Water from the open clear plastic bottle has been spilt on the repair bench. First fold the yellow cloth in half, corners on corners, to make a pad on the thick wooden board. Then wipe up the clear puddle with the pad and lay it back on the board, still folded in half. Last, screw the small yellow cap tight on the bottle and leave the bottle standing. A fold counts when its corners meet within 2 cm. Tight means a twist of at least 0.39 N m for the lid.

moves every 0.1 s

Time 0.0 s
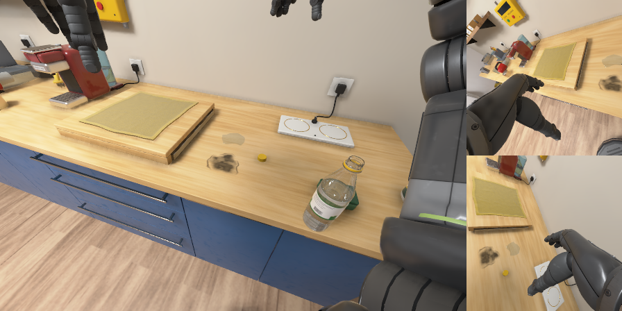C542 R533502364500600500455500589096t515488623i521606624m504606625r487607622l472604602e585513314 L457514316500600500546500411096t515512623i521394624m504394625r487393622l472396602e414495242 E473536

R499499498 L499499498
L501501498500501498500
L505505499501502495500
L510511499501505491500
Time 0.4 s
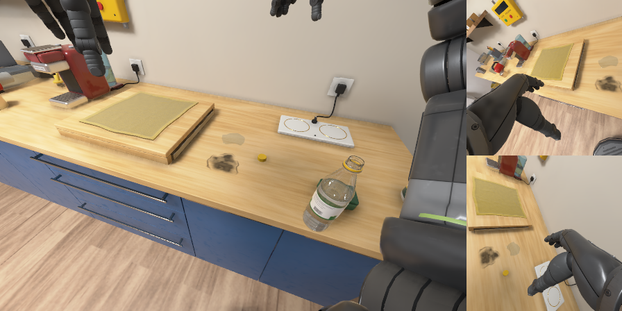C542 R533502364500600500455500589096t515488623i521606624m504606625r487607622l472604602e585513314 L459516316505600500544498410096t515512623i521394624m504394625r487393622l472396602e413496243 E473536

L515517499502507486500
L521523499502510481500
L525528500502512477500
L528531501503513475500
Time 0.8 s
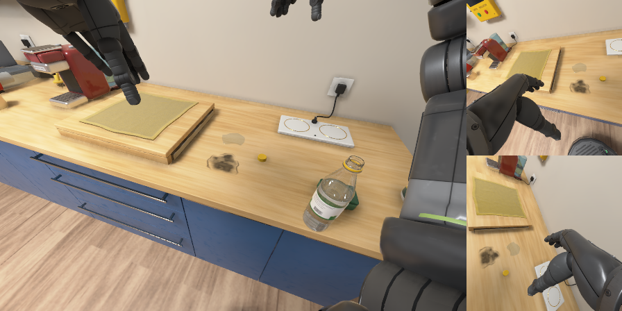C542 R533502364500600500455500589096t515488623i521606624m504606625r487607622l472604602e585513314 L467524316527596500531492405096t515512623i521394624m504394625r487393622l472396602e404505245 E473536

L529533501503513474500
L531533500503512475500
R500498498 L534535500502512476500
L538535501502512477500e488543515
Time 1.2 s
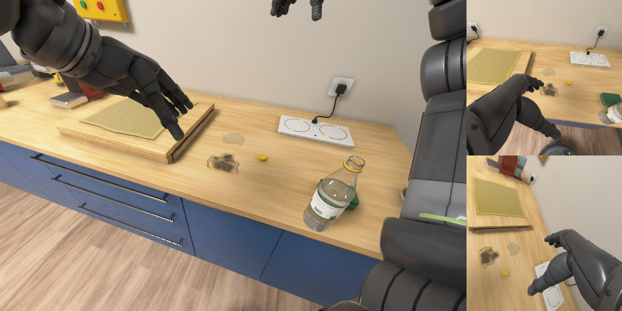C542 R533502364500600500455500589096t515488623i521606624m504606625r487607622l472604602e585513314 L484540317561579495507488401096t515512623i521394624m504394625r487393622l472396602e395522250 E473536

L542536501502511479500
L545537501502510480500
L547538501502509481500
L548538501502509481500
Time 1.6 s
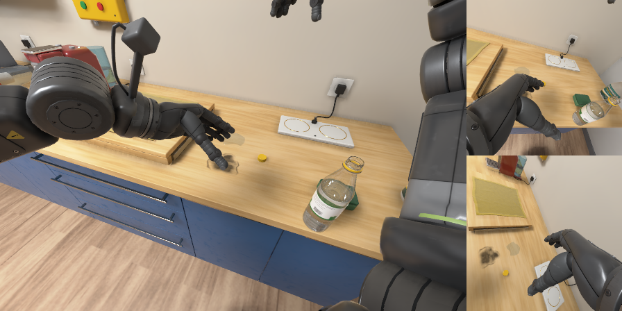C542 R533502364500600500455500589096t515488623i521606624m504606625r487607622l472604602e585513314 L503555318580559486490491401096t515512623i521394624m504394625r487393622l472396602e395539258 E473536

L548537500502509482500
L546536499502508483500
L544535497502507485500e523543519
L539531495502506488500
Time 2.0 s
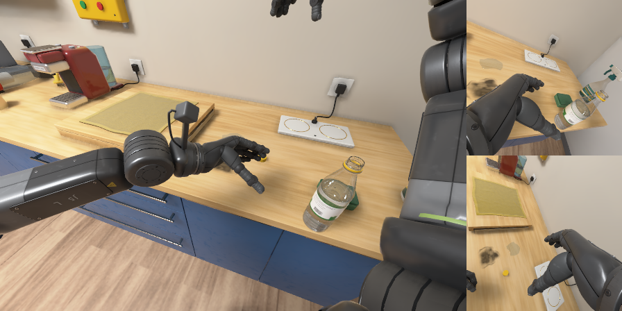C542 R533502364500600500455500589096t515488623i521606624m504606625r487607622l472604602e585513313 L522569317589540477477497403096t515512623i521394624m504394625r487393622l472396602e403558267 E473536

L532526494501504491500
L523519494501503494500
L515513495501502496500
L507506497
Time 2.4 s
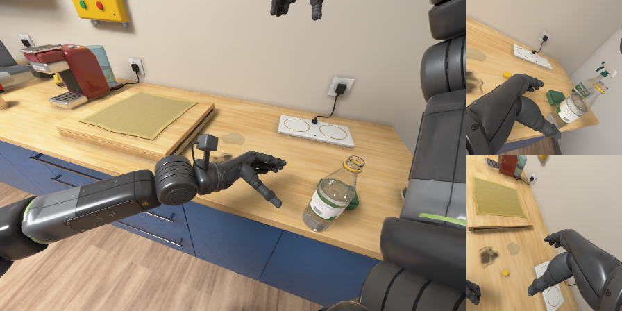C542 R533502364500600500455500589096t515488623i521606624m504606625r487607622l472604602e585512313 L531576315591533474472500404096t515512623i521394624m504394625r487393622l472396602e410569270 E473536

L502502498500500499500
hold
hold
hold
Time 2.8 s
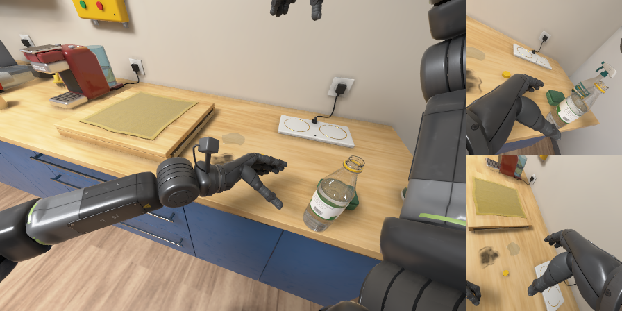C542 R532502364500600500455500589096t515488623i521606624m504606625r487607622l472604602e585512314 L532576315591533474473500404096t515512623i521394624m504394625r487393622l472396602e410570271 E473536

hold
L499498498
hold
hold
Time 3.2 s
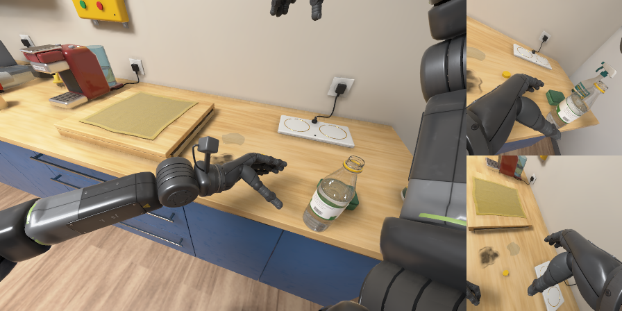C542 R532502364500600500455500589096t515488623i521606624m504606625r487607622l472604602e585512314 L531576315591533474473500404096t515512623i521394624m504394625r487393622l472396602e410570270 E473536

L501499498
L508500496
L517501494
L528503491
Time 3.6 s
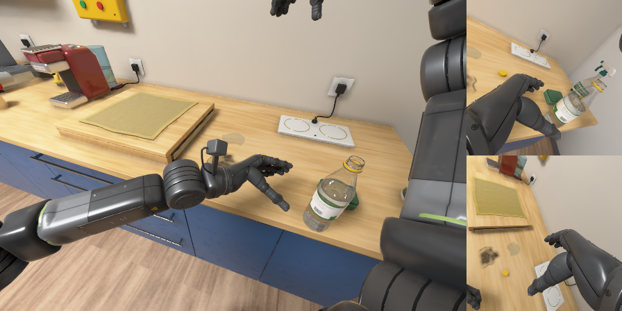C542 R533502364500600500455500589096t515488623i521606624m504606625r487607622l472604602e585513314 L536576313591533474473500404096t515512623i521394624m504394625r487393622l472396602e413572272 E473536

L535505489
L537505488e532518509
L535504489e530508510
L529503490e524499509
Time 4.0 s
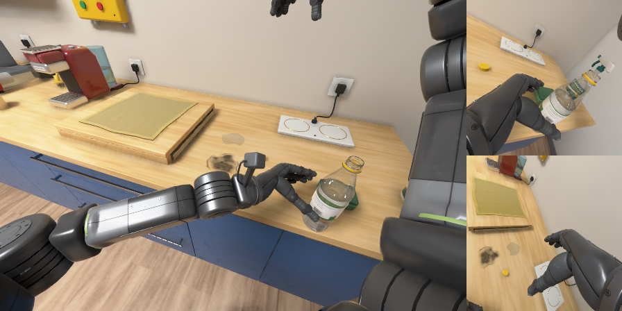C542 R532502364500600500455500589096t515488623i521606624m504606625r487607622l472604602e585512314 L551579309591533474472500404096t515512623i521394624m504394625r487393622l472396602e425578275 E473536

L523502492e520497508
L517500494e516499505
L512500495e513502503
L507499496
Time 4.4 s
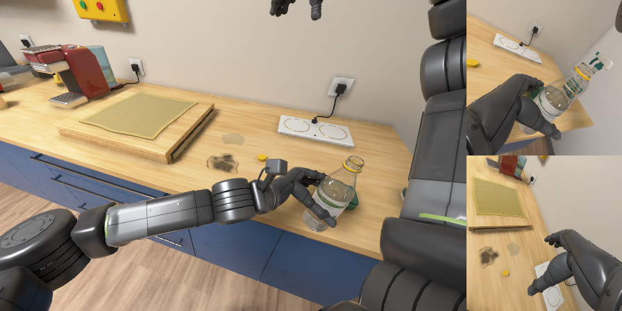C542 R532502364500600500455500589096t515488623i521606624m504606625r487607622l472604602e584512314 L558580307591533474473500404096t515512623i521394624m504394625r487393622l472396602e431577278 E473536

hold
hold
hold
Lt500496501i500505501m500505500r500505500l500503502
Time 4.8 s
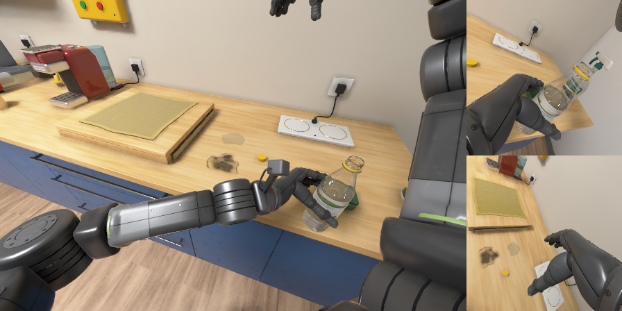C542 R532502364500600500455500589096t515488623i521606624m504606625r487607622l472604602e585512314 L558580307591533474473500404096t515512623i521394624m504394625r487393622l472396602e432578278 E473536

hold
Li500505501m500505500r500505500l500503502
Lt500493500i500506500m500505500r500505500l500504502
Lt500494500m500505500r500505500
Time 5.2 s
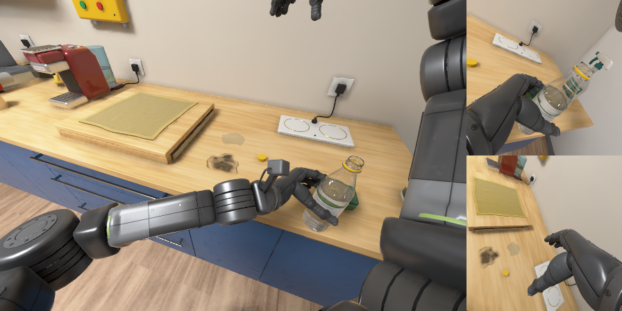C542 R532502364500600500455500589096t515488623i521606624m504606625r487607622l472604602e585512314 L558579307591533474473500404088t515505624i521403626m504401625r488401622l472401605e432578278 E473536

Lt500495500i500504500m500505500r500505500l500503501
Lt500495500i500505500m500505500r500505500l500501501
Lt500494500i500505500m500505500r500505500
Lt500494500m500505500r500505500l500504502
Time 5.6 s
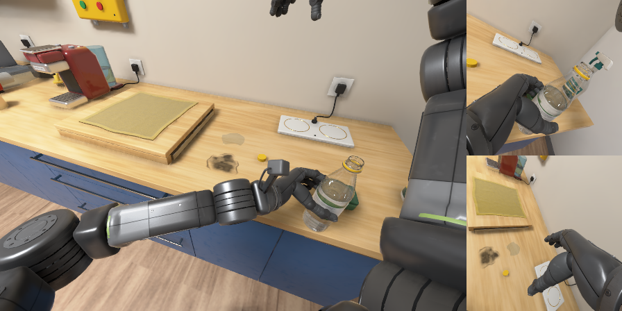C542 R532502364500600500455500589096t515488623i521606624m504606625r487607622l472604602e585512314 L558579307591533474473500404075t515498624i521409625m504407625r488407622l472402606e432578278 E473536

Lt500494500i500505500m500505500r500505500l500501500
Lt500494500i500505500m500505500r500505500l501502501
Lt500495500i500505500m500505500r500505500l501503501
Lt500495500i500505500m500505500r500505500l501509503
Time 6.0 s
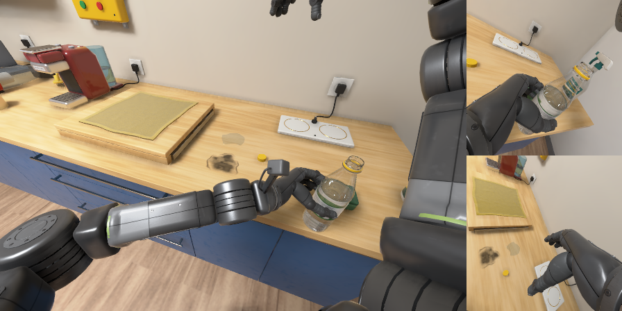C542 R532502364500600500455500589096t515488623i521606624m504606625r487607622l472604602e585512314 L558579307591533474473500404063t515492624i521415625m504413625r488413622l473406607e432578278 E473536

Lt500495500i500505500m500505500r500505500l500502501
Lt500501500i500505500m500505500r500505500l500504501
Lt500501500i501500500m500505500r500505500l500506500
Lt500495500i500502500m500501500r500505500l500508501
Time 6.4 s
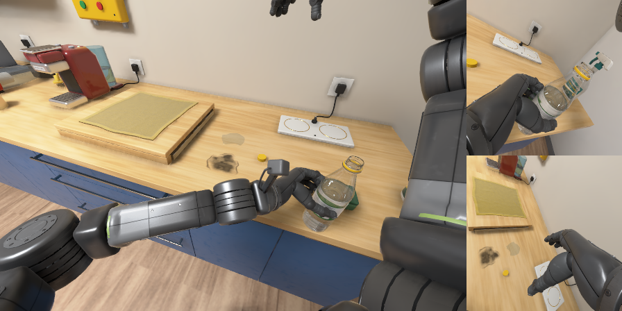C542 R532502364500600500455500589096t515488623i521606624m504606625r487607622l472604602e585512314 L558580307591533474473500404060t515493624i521417625m504418625r488418622l473413609e432578278 E473536

Lt501480498i500508499m500502499l500507500
Lt502468495i499514498m500505499
Lt502466494i499516498m500507499r500504500
Lt501467493i499518497m500510498r500505499l500502500
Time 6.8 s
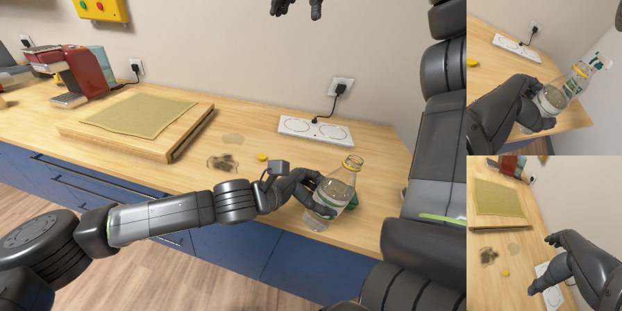C542 R532502364500600500455500589096t515488623i521606624m504606625r487607622l472604602e585512314 L558579307591533474473500404055t516488624i521418625m504418625r487419622l473420609e432578278 E473536

Li500519497l500502500
hold
hold
hold
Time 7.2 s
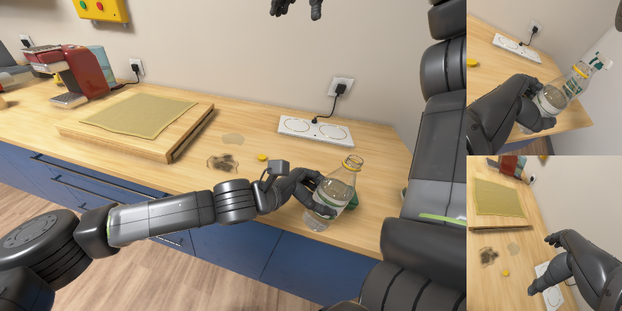C542 R532502364500600500455500589096t515488623i521606624m504606625r487607622l472604602e585512314 L558579307591533474473500404055t516488624i521418625m504418625r487419621l473422609e432578278 E473536

L499498499
L499496499
L498493499
L496490499500499500500
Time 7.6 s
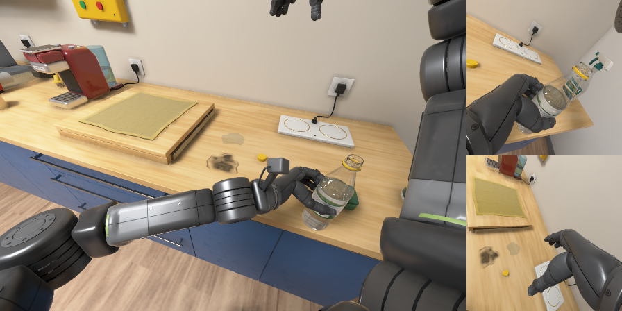C542 R532502364500600500455500589096t515488623i521606624m504606625r487607622l472604602e584512313 L557578307591533474473500404055t515488624i521418625m504418625r487419621l473422609e432577278 E473536

L491487500500497500500e493491501
L485486501500496500500e489487500
L479484504500494499500
L475484505500493499500
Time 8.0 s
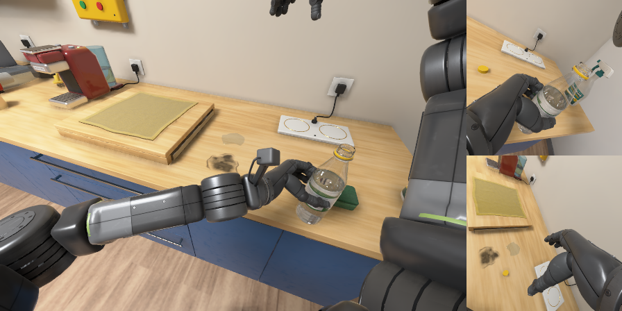C542 R532502364500600500455500589096t515488623i521606624m504606625r487607622l472604602e584512313 L551573309593532481480500402055t514488624i521418625m504418625r487419621l473422609e427574277 E473536

L467486507500492500500
L462487508500491500500
L456488510501490500500
L454490511501489500500
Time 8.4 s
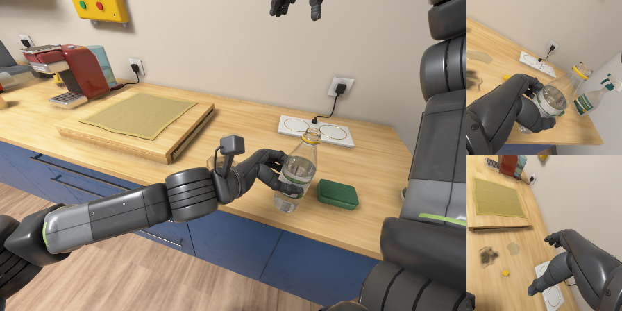C542 R532502364500600500455500589096t515488623i521606624m504606625r487607622l472604602e585512313 L535569314594533493493500400055t514488624i521418625m504418625r487419621l473422609e417575273 E473536

L450490513500489500500
L449490513500490500500
L448491514500490500500
L447492513500489500500
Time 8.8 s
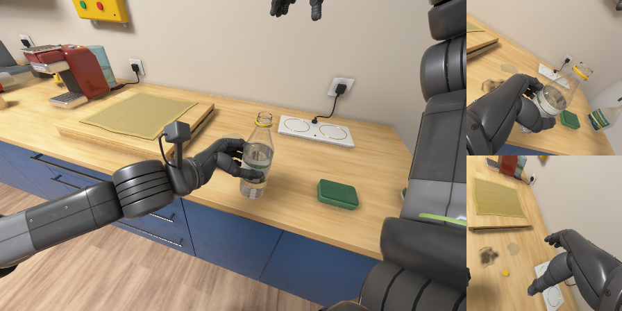C542 R532502364500600500455500589096t515488623i521606624m504606625r487607622l472604602e585513314 L514566321594533508508500400055t514488624i521418625m504418625r487419621l473422609e403574265 E473536

L447492514500489500500
L447491514500489500500
L447491514500489500500
L446492514500489500500
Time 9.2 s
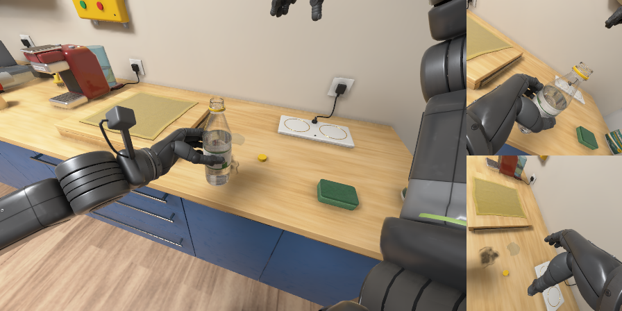C542 R533502364500600500455500589096t515488623i521606624m504606625r487607622l472604602e585513314 L492563328592533523524500403055t514488624i521418625m504418625r487419621l473422609e392572254 E473536

L447493513501489500500
L447493513501489500500
L447493513500489500500e482492476
L447494513500488500500e484492478
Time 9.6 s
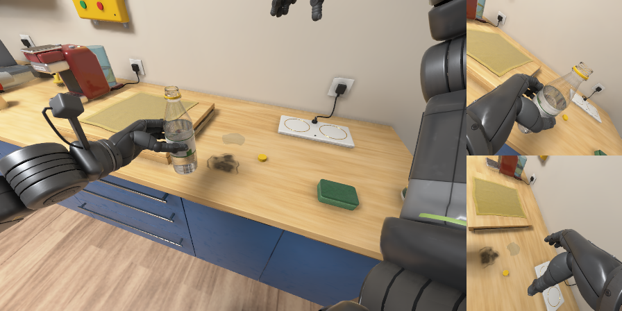C542 R533502364500600500455500589096t515488623i521606624m504606625r487607622l472604602e585513314 L471561334587533537539500408055t514488624i521418625m504418625r487419621l473422609e384570244 E473536

L446495512500487500500e487495479
L446497512500487500500e489498480
L447497512500487500500e491498482
L447499512500487500500e492499484
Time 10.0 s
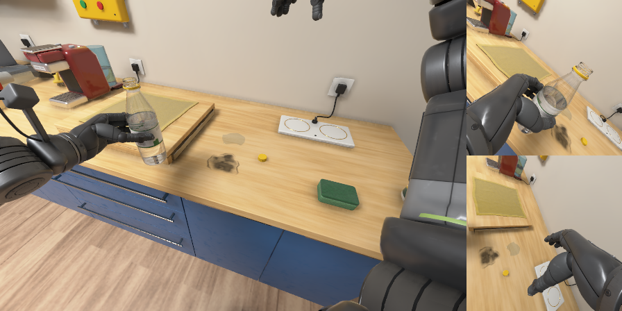C542 R533502364500600500455500589096t515488623i521606624m504606625r487607622l472604602e586513314 L448560341579533552555500417055t514488624i521418625m504418625r487419621l473422609e379568236 E473536

L446498512500487500500e493499485
L446498512501487500500e495499487
L446497511501487500500e496498489
L447497511500487500500e497499492
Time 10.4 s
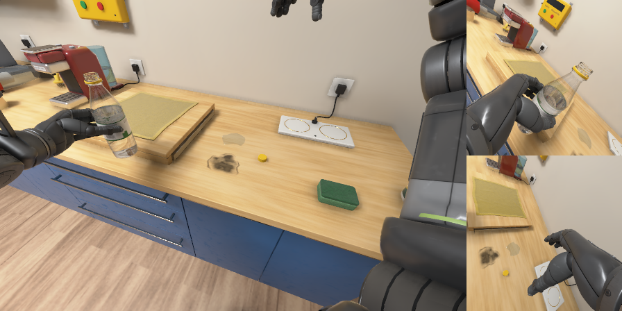C542 R533502364500600500455500589096t515488623i521606624m504606625r487607622l472604602e586513314 L426561347568533566570500428055t514488624i521418625m504418625r487419621l473422609e376568230 E473536

L447497512500487500500t504468493i500518498m500509499e498499496
L448497512500486500500e499499498
L449498512500486500500e500499500
L450497512500487500500e501499502
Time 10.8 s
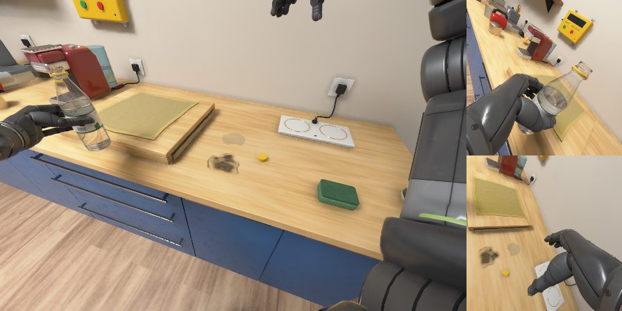C542 R533502364500600500455500589096t515488623i521606624m504606625r487607622l472604602e586513314 L404560353554533577582500443055t515488624i521418625m504418625r487419621l473422609e376567229 E473536

L451498512500487500500e501498504
L453498511501488500500
L455499511501488500500
L457499511500488500500
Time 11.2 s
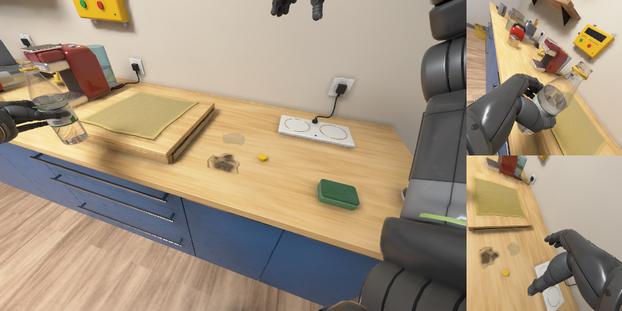C542 R533502364500600500455500589096t515488623i521606624m504606625r487607622l472604602e586513313 L384560359540532586590500457055t515488624i521418625m504418625r487419621l473422609e377566231 E473536

L459499511500488500500
L459499511500488500500e505495513
L459499511500488500500e506493515
L461498511500489500500
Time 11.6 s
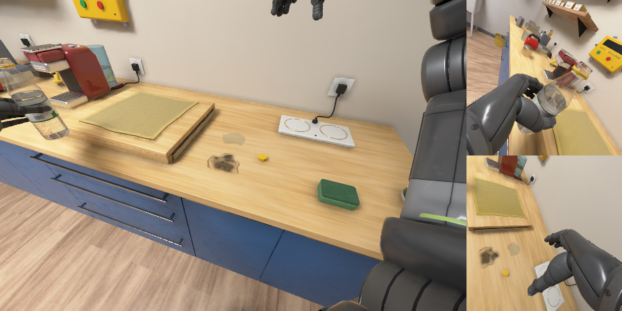C542 R533502364500600500455500589096t515488623i521606624m504606625r487607622l472604602e586513313 L366561364526533591596499473055t515488624i521418625m504418625r487419621l473422609e379565236 E473536

L465499510500490500500
L468499508501491500500
L473499507501492501500
L479498505500493501500
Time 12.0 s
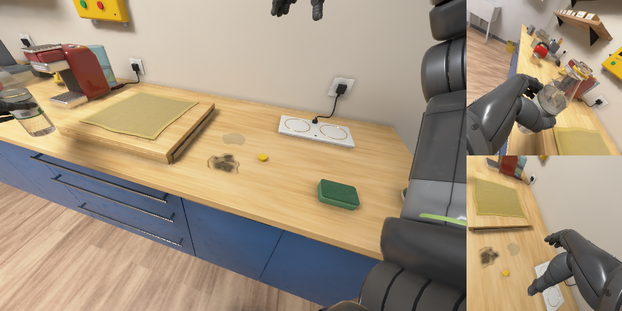C542 R533502364500600500455500589096t515488623i521606624m504606625r487607622l472604602e586513313 L353562368515532593599500484055t515488624i521418625m504418625r487419621l473422609e382564243 E473536

L486498503500495500500
L490497501
hold
L499497499500499500500
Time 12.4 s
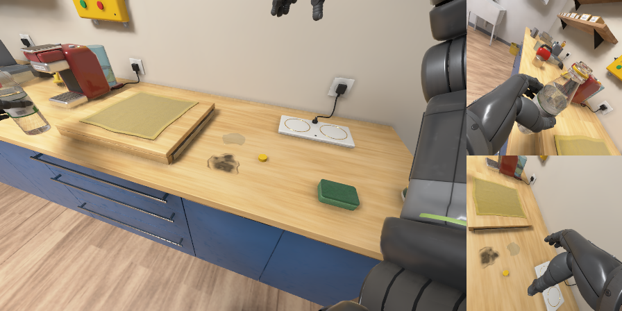C542 R533502364500600500455500589096t515488623i521606624m504606625r487607622l472604602e586513313 L349561369512532594599500488055t515488624i521418625m504418625r487419621l473422609e384563245 E473536

hold
Lt502468493i500519497m501510498
hold
hold
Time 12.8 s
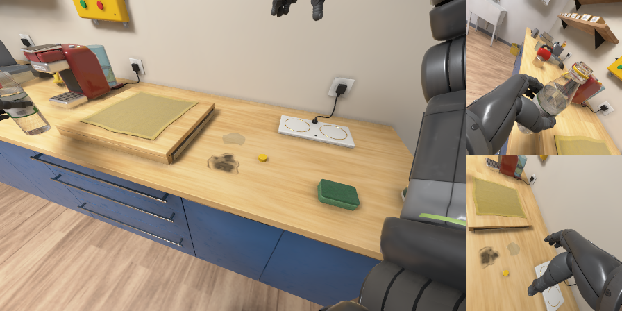C542 R533502364500600500455500589096t515488623i521606624m504606625r487607622l472604602e586513313 L349562369511533594599500488055t515488624i521418625m504418625r487419621l473422609e384563246 E473536

hold
L502498498
hold
hold
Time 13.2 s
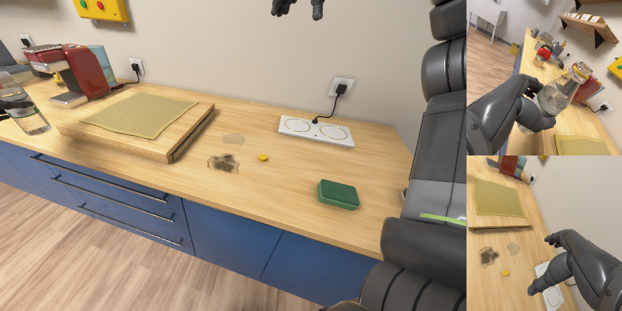C542 R533502364500600500455500589096t515488623i521606624m504606625r487607622l472604602e586513313 L350562369511533594599500488055t515488624i521418625m504418625r487419621l473422609e384563246 E473536

hold
R501500499 L501496498
R500503499e497506504 Le499500501
R500506499e495511507 Le498503502
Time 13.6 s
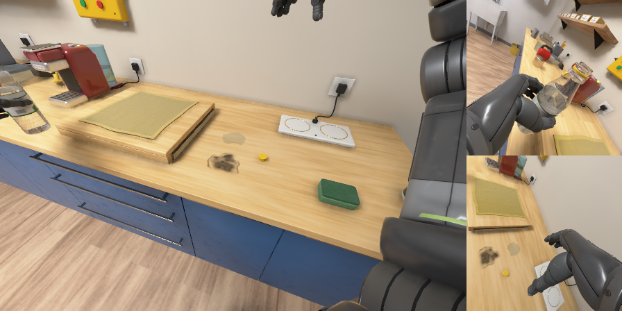C542 R533502363500600500455500589096t515488623i521606624m504606625r487607622l472604602e586513313 L350560369511533594599500488055t515488624i521418625m504418625r487419621l473422609e384562245 E473536

R500510500e494516508 L500497499e497506502
R500512500e495518508 Le496508502
R500516499e495521509 Le495510502
R501517499e495523509 Le494512502
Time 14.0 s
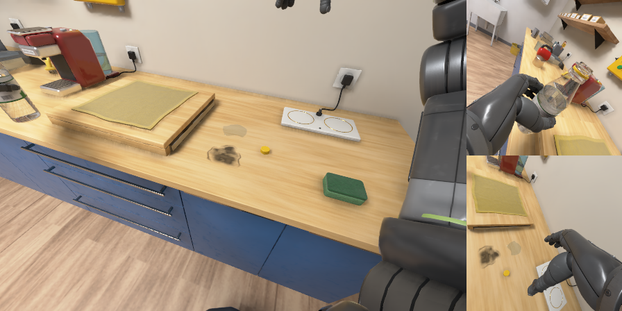C543 R535501360500600500455500589096t515488623i521606624m504606625r487607622l472604602e586513313 L352553366511533594599500488055t515488624i521418625m504418625r487419621l473422609e384558242 E473536

R501519499e495525510 L501495498e494513503
R500520499e495525510 Le494514504
R500521498e495526510 Le494515504
R501520498e495525509 L501497498e494516505
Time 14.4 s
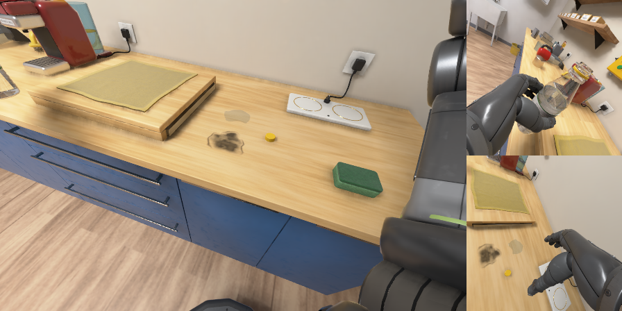C546 R538499355500600500455500589096t515488623i521606624m504606625r487607622l472604602e588513311 L355542360512533594599500488055t515488624i521418625m504418625r487419621l473422609e384553238 E473536

R501519498e497523507 L501497498e494515505
R501518498e499520505 Le495514506
R501517497e500517503 Le495513506
R501514497e500515502 L500497498e496512506
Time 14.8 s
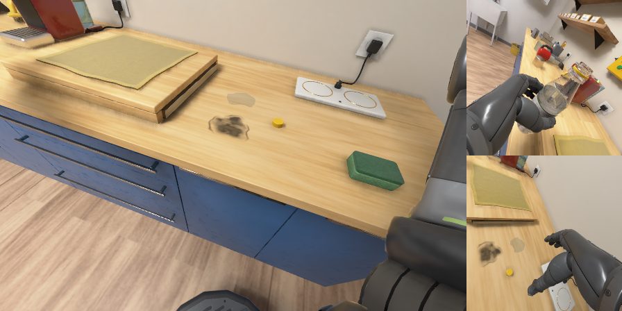C549 R542496348500600500456500590096t515488623i521606624m504606625r487607622l472604602e592510306 L359530355512533594599500487055t515488624i521418625m504418625r487419621l473422609e384547235 E473536

R501511497e500512502 L500499498e497511505
R501507497e500508501 L500499499e498508504
R502504497e500506500 Le500506504
R502501497
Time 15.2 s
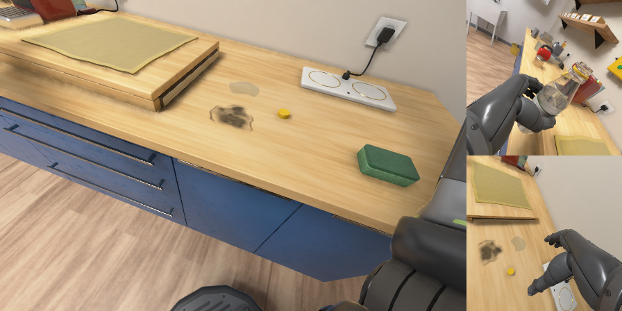C550 R544493344500600500456500590096t515488623i521606624m504606625r487607622l472604602e594509303 L361525352512533594599500487055t515488624i521418625m504418625r487419621l473422609e384546233 E473536

hold
hold
R500500499
hold
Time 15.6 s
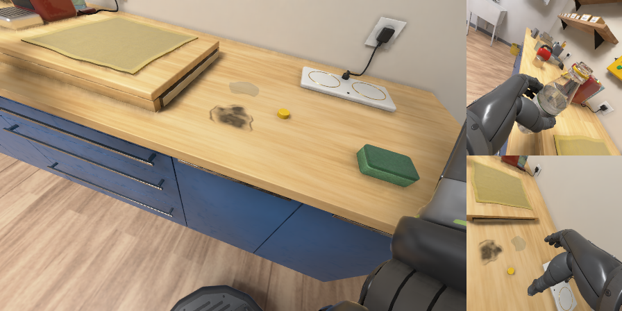C550 R544494344500600500456500590096t515488623i521606624m504606625r487607622l472604602e594509303 L361525353512533594599500487055t515488624i521418625m504418625r487419621l473422609e384546234 E473536

hold
E506495
L501498498 E527477
E556453
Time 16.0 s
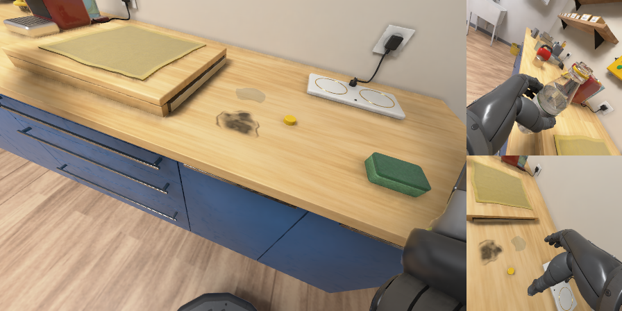C548 R551494341500600500461500592096t515488623i521606624m504606625r487607622l472604602e598510297 L368526360518533593598500481055t515488624i521418625m504418625r487419621l473422609e385547240 E476533

E579433
E583429
E565445
hold
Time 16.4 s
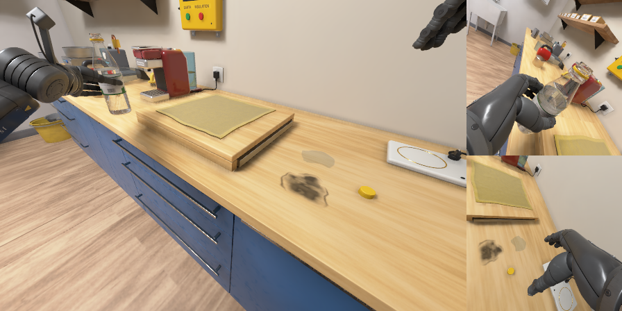C534 R583500318500600500491500600096t515488623i521606624m504606625r487607622l472604602e615515262 L415532391545533583588500452055t515488624i521418625m504418625r487419621l473422609e394552272 E494518

hold
hold
hold
hold
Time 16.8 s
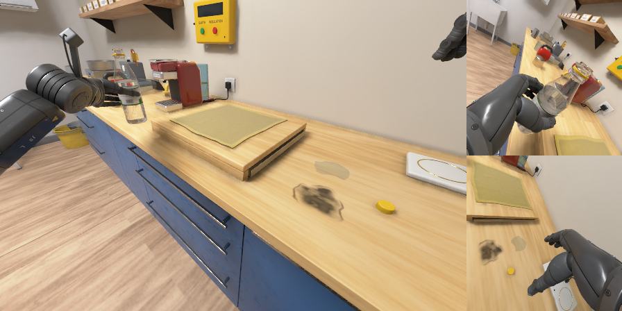C532 R586500315500600500494500600096t515488623i521606624m504606625r487607622l472604602e616516258 L420532394548533582586500450055t515488624i521418625m504418625r487419621l473422609e396553275 E496516

hold
L499498499
L498499502
L496501506500499500500t504468493r501505500
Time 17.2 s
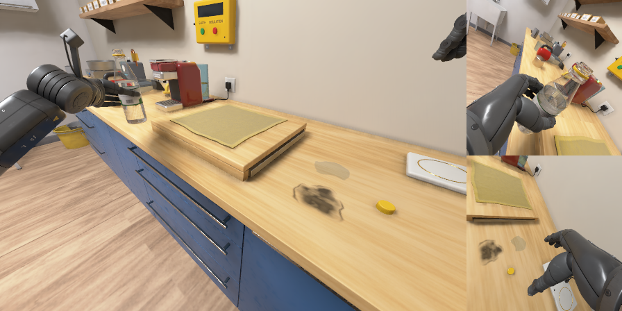C532 R586500315500600500494500600096t515488623i521606624m504606625r487607622l472604602e616516258 L420533395548533582586500450055t515488624i521418625m504418625r487419621l473422609e396553275 E496516

L493504512500497500500
L490506518501496500500
L488508522501495500500
L487511522500495500500
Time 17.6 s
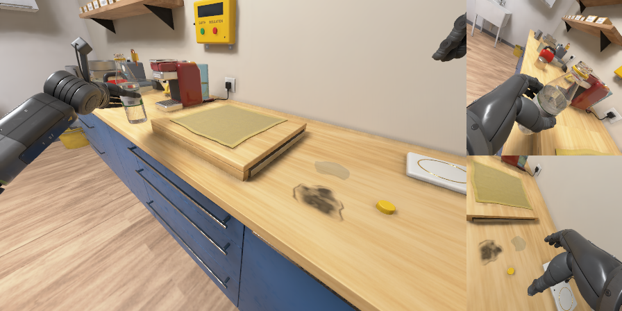C532 R586500315500600500494500600096t515488623i521606624m504606625r487607622l472604602e616516258 L416536402544532584589500454055t515488624i521418625m504418625r488419622l473422609e402552279 E496516

L489515519500495500500
L492518514500496500500
L494520509500497500500
L495518506
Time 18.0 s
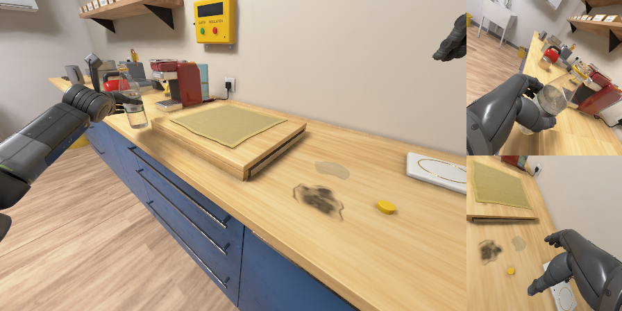C532 R586500315500600500494500600096t515488623i521606624m504606625r487607622l472604602e616516258 L412544409539533586591500459055t515488624i521418625m504418625r488419622l473422609e408553282 E496516

L497515503501499500500
L498512501
L500508499500499500500
L500504498
